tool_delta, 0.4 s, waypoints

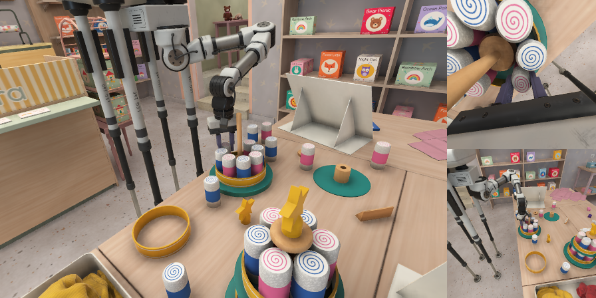R -17 413 748, 0 100 -1, -97 0 -24, 33. Base. Camera 1274, -3 49 87, 100 6 0

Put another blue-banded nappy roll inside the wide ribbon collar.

R500500500500500500527 B500500500
